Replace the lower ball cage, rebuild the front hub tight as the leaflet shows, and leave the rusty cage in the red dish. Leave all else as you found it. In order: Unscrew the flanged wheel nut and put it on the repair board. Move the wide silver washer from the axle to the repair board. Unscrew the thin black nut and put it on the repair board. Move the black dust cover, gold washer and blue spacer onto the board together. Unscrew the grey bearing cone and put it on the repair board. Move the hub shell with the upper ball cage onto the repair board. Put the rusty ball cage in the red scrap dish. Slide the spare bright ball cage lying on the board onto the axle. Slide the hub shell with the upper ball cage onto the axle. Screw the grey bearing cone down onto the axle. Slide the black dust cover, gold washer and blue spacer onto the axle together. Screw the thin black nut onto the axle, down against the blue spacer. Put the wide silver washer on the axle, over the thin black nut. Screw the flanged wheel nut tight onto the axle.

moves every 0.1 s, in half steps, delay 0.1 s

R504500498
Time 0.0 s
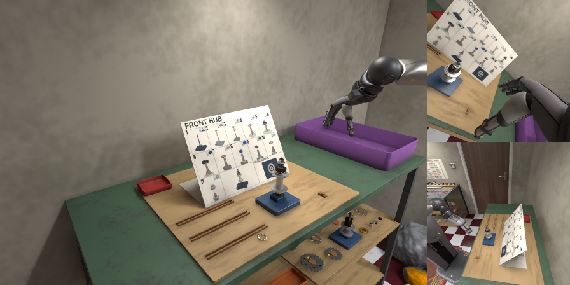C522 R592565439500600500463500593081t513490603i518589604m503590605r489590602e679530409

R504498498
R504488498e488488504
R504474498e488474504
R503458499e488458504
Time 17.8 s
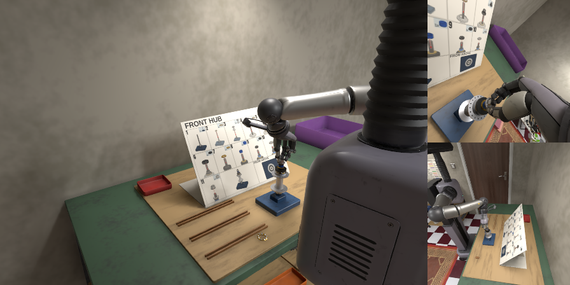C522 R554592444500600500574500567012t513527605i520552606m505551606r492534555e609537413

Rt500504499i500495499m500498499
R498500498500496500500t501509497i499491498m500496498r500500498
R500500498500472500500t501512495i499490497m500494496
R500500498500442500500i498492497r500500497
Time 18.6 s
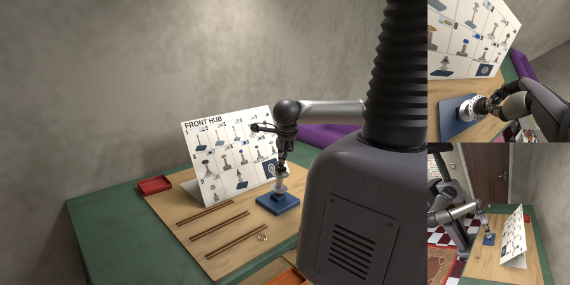C522 R554592444500600499520501598009t514528604i520549605m506550604r492534551e623550403

R500498500502364500500t499515494i499492497m499494497r500500498
R498498500502364500500t499516494m499493497r500500498
R498498502502364502500r500501498
R498498502502364502500r500501498
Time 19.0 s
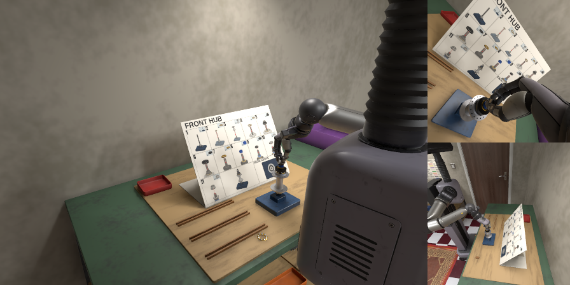C522 R554592444501600499444502583008t514529604i520549605m505550604r492534549e632563391

R498498504500364504500
R496498504500364502500
R496498504500364502500r500501499
R496498502500364502500
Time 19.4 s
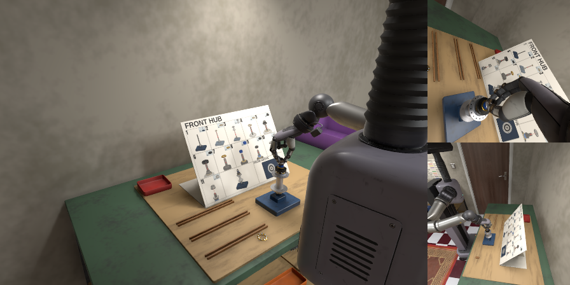C522 R554592445501600500402501519008t514529604i520549605m505549604r492535548e630560394

R494498502500362502500
R494498502500362502500
R494496500498364502500
R494496500498364500500
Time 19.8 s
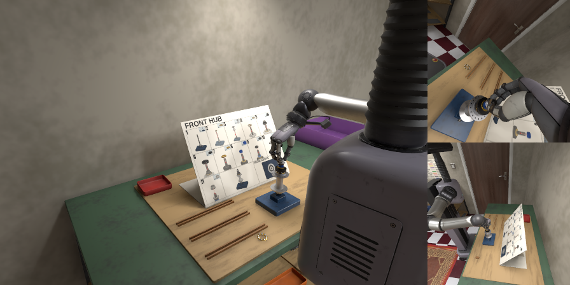C522 R554592445500600501418501443008t514529604i520549605m505549604r492536547e620546406

R492496499498364500500t498516495m500494498
R492498497500364500500
R492498496500362500500
R494498496498362500500
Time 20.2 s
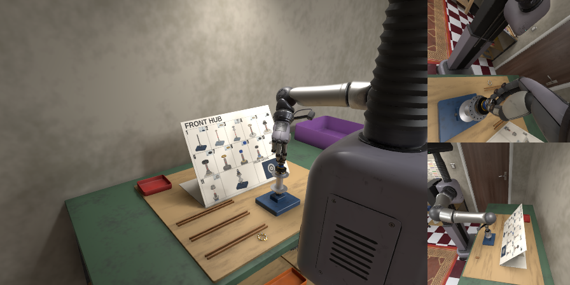C522 R554592445499600501482501402008t514529604i520549605m505549605r492536547e604534415

R494498496498362498500
R494498494498370498500t497516493
R494498494500408498500
R494498494500450498500
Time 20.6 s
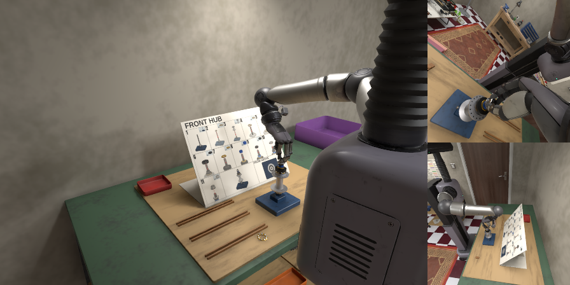C522 R554592445499600500552500415008t514529604i521549605m505549605r492536547e593530418

hold
R496498496500494498500
hold
hold
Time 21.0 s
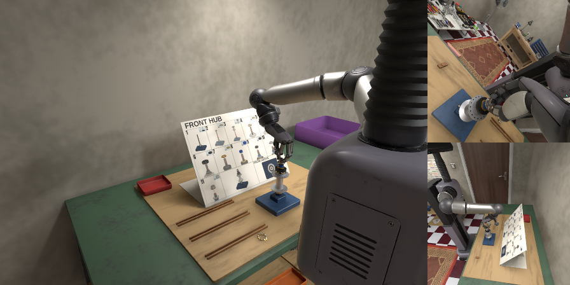C522 R554592445499600500559500420008t514529604i521549605m505550605r492536547e592529418

Rt496515494
Rt498508498i499496499m500497499
Rt501500500i500500501m500499500
R494498496500522498500t500499500i500502500m500501500
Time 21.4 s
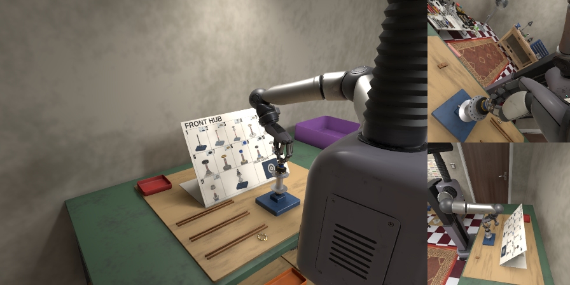C522 R554592445500600500559500420009t514528604i521550606m505550605r492536547e592529418

R496498496500564498500t500498500i500503500m500503500
R496498498500602500500t499497500i500503499m500504500
R498498500500622500500t499494500i499506499m500506500r500499502
R500498500500630500500t499495500i499506499m500505500r500499504
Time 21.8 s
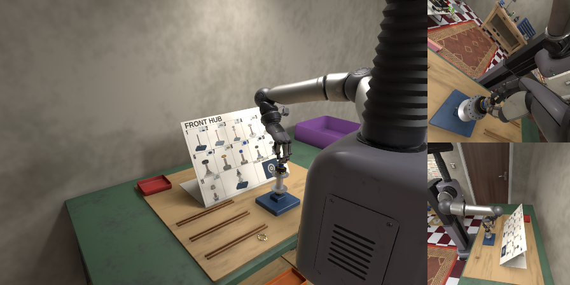C522 R553592445500600500517500401017t514525604i521554605m505554605r492536547e597531417

R502498500500632500500t499497500i499504500r500499504
R502498500500632500500t499499500r500499505
R500498498498632500500r500499504
R500498498498630500500i500499500r500499504
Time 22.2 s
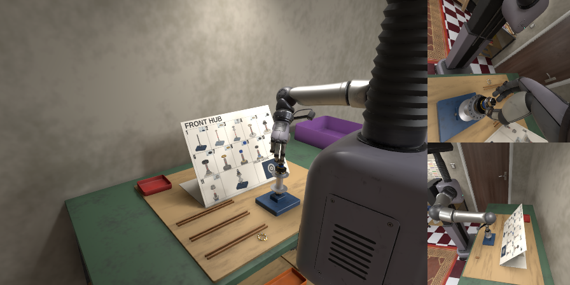C522 R554592445500600501443501418024t513521604i520558605m505557605r492534553e612538411

R498498498498630500500e597608432
R498498498500632502500
R500498498500632502500
R502496498500632502500
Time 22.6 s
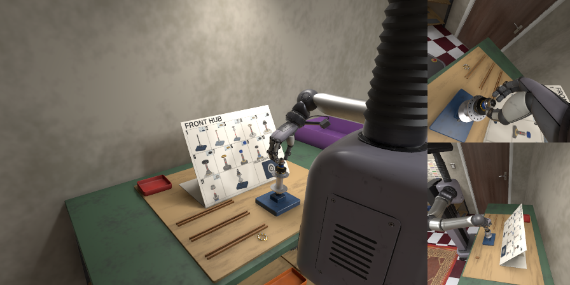C522 R554592445501600500402501479023t513521604i520558605m505557605r492534555e626556400

R502496498500632500500
R500496498500632500500
R500498498500632500500
R498498498502632502500e505510486
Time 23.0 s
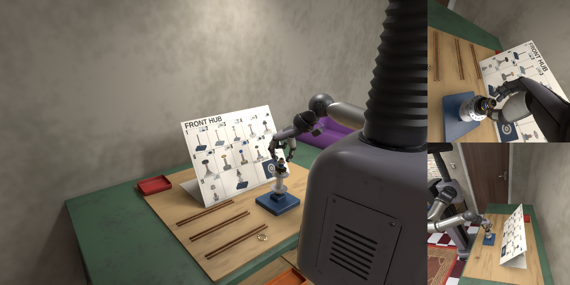C522 R554592445501600499415501553023t513521604i520558605m505557605r492534555e632563390

R498498500502634502500
R498498500502634502500
R498496500502634500500
R498496498502632500500
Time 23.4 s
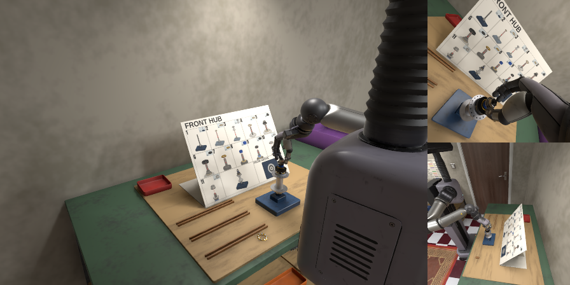C522 R554592444500600498476502597023t513521604i520558605m505557605r492534555e630560395

R496496498504632500500
R498498500504632500500
R498498500502634498500
R498496498502610498500
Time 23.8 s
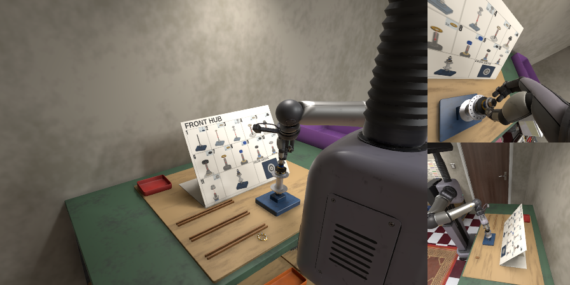C522 R554592444499600499550501587023t513521604i520558605m505557605r492534555e617542408

R496496498502570498500
hold
hold
hold
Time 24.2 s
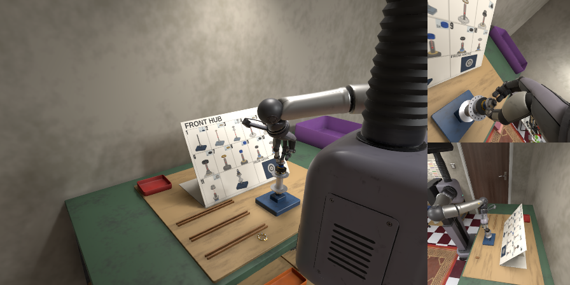C522 R554592444500600500574500567023t513521604i520558605m505557605r492534555e609536412

hold
Rt500504500i500496500m500496500
R498498498500498500500t500505500i500495500
Ri500495500m501496500
R500498500500500500500t499504500i500495500m501496500
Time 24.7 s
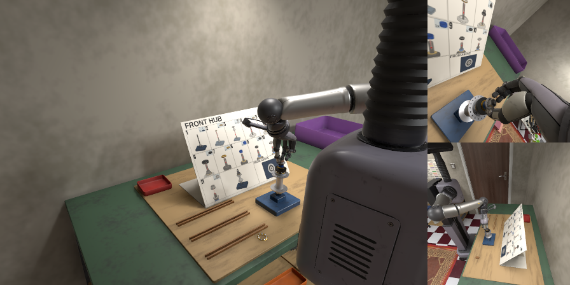C522 R554592444500600500573500568017t513525604i520554605m505554605r492534555e609536412

Rt499504500i500495500m500496500
R498500500500500500500t500504500i500499500m500495500
Rt500499500i500501500m500495500
R498500498500496500500t501504499i499497499m500499499
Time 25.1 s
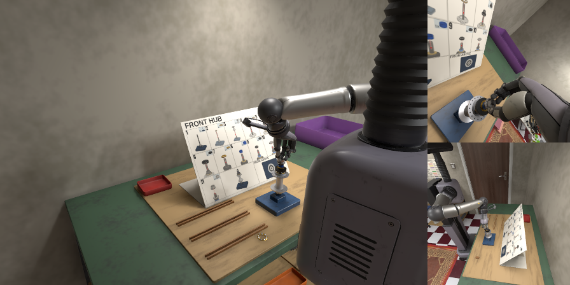C522 R554592445500600500574500568011t512527605i520552606m505550605r492534555e609536412

R498500498500472500500t501509497i499493498m500498498r500500498
R498500498500444500500t501514495i499492497m499496497
R498498498500410500500t501510497i499494499r500500497
R498498498500386500500
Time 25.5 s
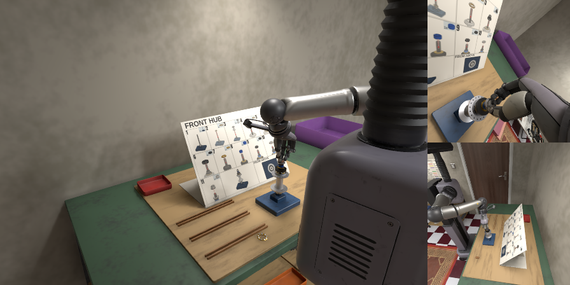C522 R554592444500600500559500581009t513529604i520550605m505550605r492534554e616541409

R500498498500372500500t500509497r500500498
R498498498502366500500t500511496i499494497r500500498e578614409
R498498498502364500500t500512496i499493497m500494498r500500498
R498498498502364500500r500500498
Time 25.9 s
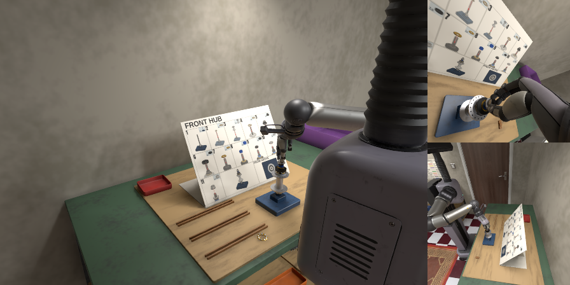C522 R554592444500600499490501599008t513529604i520549605m504550605r492534551e629559396

R498498500502364500500t500512496r500500498
R498498500502364500500r500501498
R498498500502364502500e498504502
R498498500502364502500
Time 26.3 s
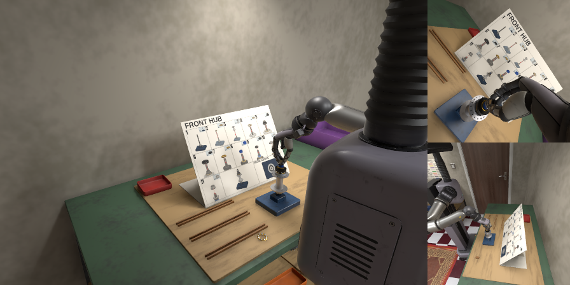C522 R554592444501600499422501563008t513529604i520549605m504550605r492534549e632564390

R498498498502362502500t500512496r500501499
R498498498502362502500
R496498498500362502500
R496498498500364502500
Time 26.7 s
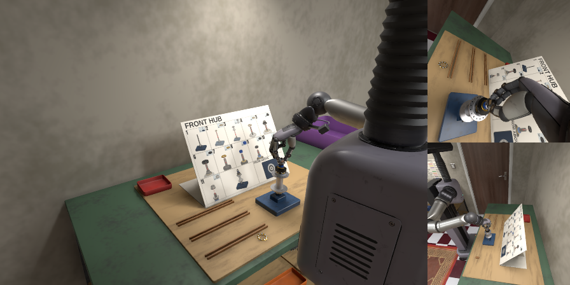C522 R554592445501600500401501489008t513529604i520549605m504550605r492535548e627556399

R498498498500364500500
R498498498500364500500
R498498498500364500500
R498498498500364502500
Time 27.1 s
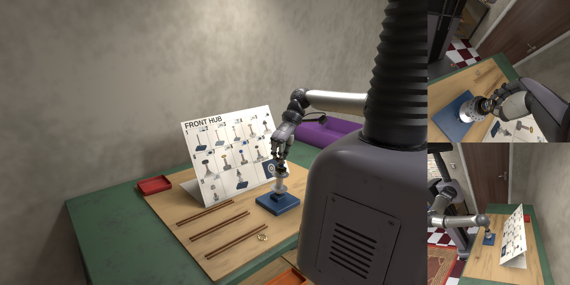C522 R554592445501600500438500421008t513529604i520549605m504550605r492535548e612538411

R498498496500364502500
R498498496500364500500
R498498496500364500500t499513495m501494497r500501499
R498498496500372500500
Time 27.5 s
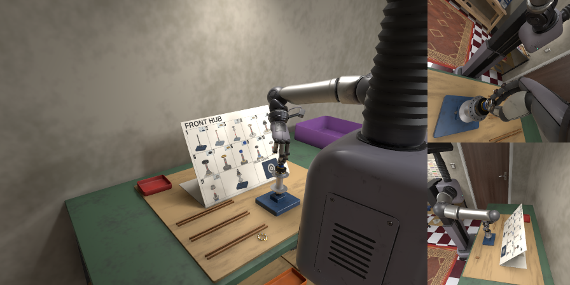C522 R554592445500600500512500401008t513529604i520549605m504549605r492535548e596530417

R498498496500408500500e470490506
R500498496500450500500
hold
hold
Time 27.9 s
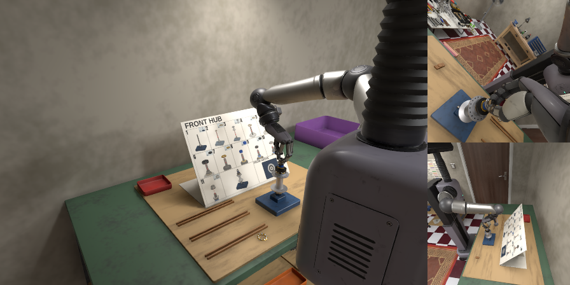C522 R554592445500600499558499419008t513528604i520548605m505550605r492536547e592529418

hold
Rt499510497i499496499m500496498
R500498498502506500500t500503499i500499499m500499499
R500498496502542500500t500499500i500501500m500501500
R500498496502582500500t500498500i500502500m500502500
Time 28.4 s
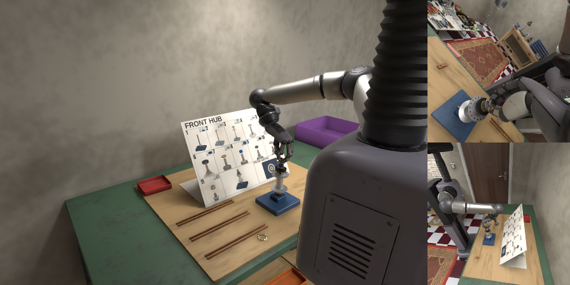C522 R554592445500600500558500418009t513528604i521549605m505550605r492536547e593529418

R500498498500614500500t500497500i500503500m500503500
R500498498500628500500t500496500i500504500m500504500
R500498498500632500500t500495500i500507500m500505500r500499504
R500498498500632500500i499505500r500497505
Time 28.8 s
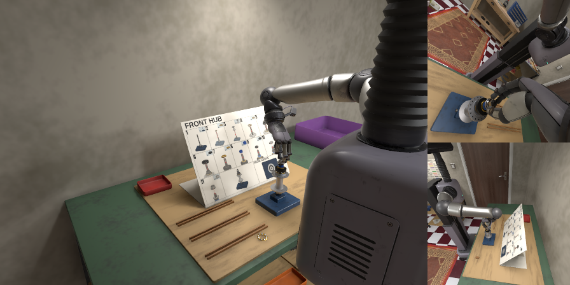C522 R554592445500600501498501400017t512524604i521553605m505554605r492536547e602532415

R498498498500632502500t500498500r500498506
R498498496498630502500i499501500m500502500r500499505
R498498496498630502500r500500504
R496498496498630502500e583622429
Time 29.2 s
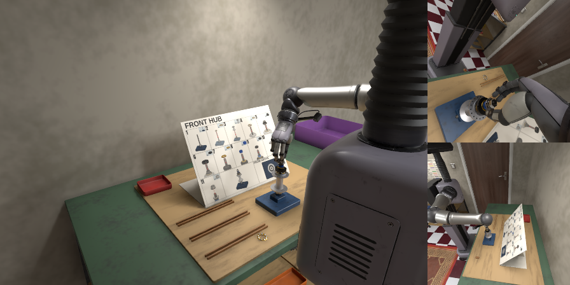C522 R554592445500600501429501430024t512521604i520557605m505557605r492534554e619544407

R496498498500632500500
R498498498500634500500
R498496498500634500500
R498496500500632502500
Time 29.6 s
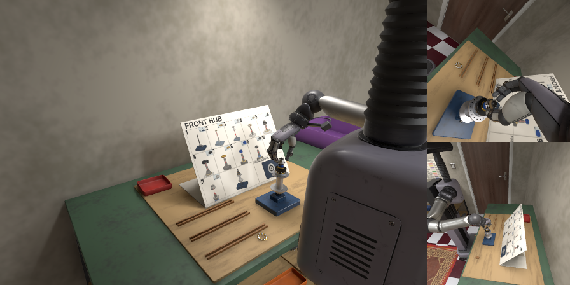C522 R554592444501600500400501498024t512521604i520557605m505558605r492534555e629562395

R498496500502632502500
R498498500502632502500e512514477
R498498500502632502500
R498498500502632502500
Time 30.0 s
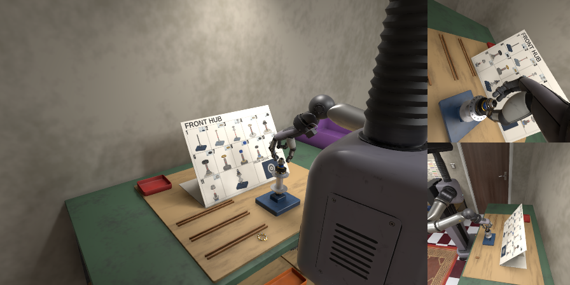C522 R554592444501600500427501568024t512521604i520557605m505558605r492534555e632565390

R496498500502632500500
R496496502502634500500
R496496502502634500500
R498496502502634500500
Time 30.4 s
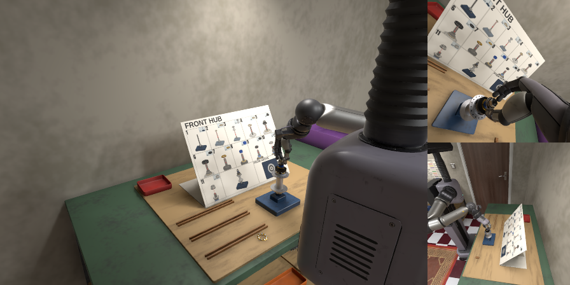C522 R554592444500600499495501600024t512521604i520557605m505558605r492534555e626554400

R500498500502632500500
R500498500502626498500
R498496500502590498500
R498496498502550498500
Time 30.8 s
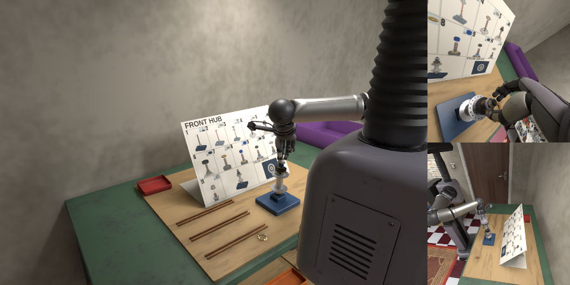C522 R554592444500600499564501577024t512521604i520557605m505558605r492534555e611537412

hold
hold
hold
hold
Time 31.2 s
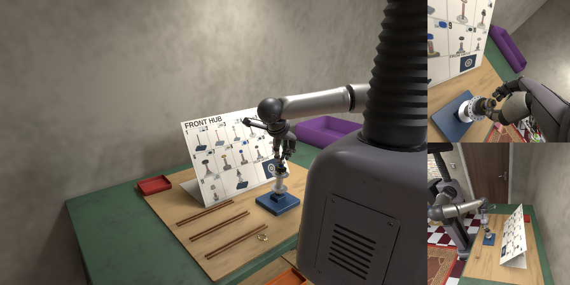C522 R554591444500600500574500567024t512521604i520557605m505558605r492534555e609536412

R498500498500498500500t500505500i500496500m500496500
hold
hold
Rt500504500i500496500m500496500
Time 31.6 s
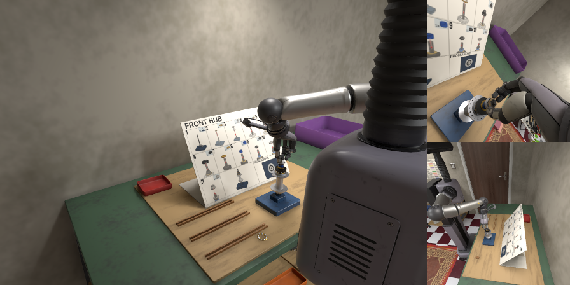C522 R554592444500600500573500568016t512525604i520553605m505554605r492534555e609536412

Rt500503500i500496500
Rt500503500i500496500m500496500
Rt500499500i500499500m500496500
R500498498500496500500i500501500m500496501
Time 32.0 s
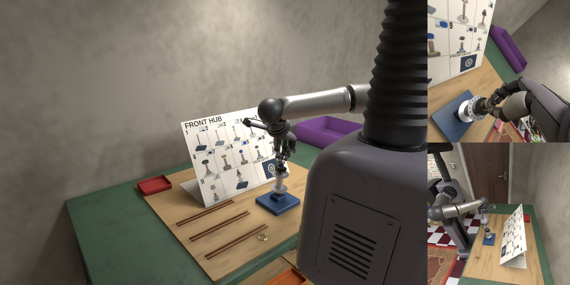C522 R554592444500600500573500568011t512527605i520551605m505550605r492534555e609536412

R500498498500474500500m500496501
R498498498500444500500t501503500i500498500m500500499
R498500498500410502500t501508498i500495499m500499498r500500499
R498500498500384502500t501513496i499493498m500497497r500500497
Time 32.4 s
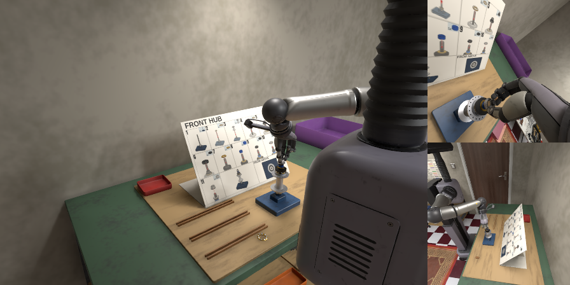C522 R554592444500600499553501585010t513527604i520551606m505549605r492534555e616541409

R498498498502370500500t501510497
R498498498502366500500t501510497
R496498498502364500500t501511496i498492497m499495498r500500498
R496498498502364500500t501512496r500500498
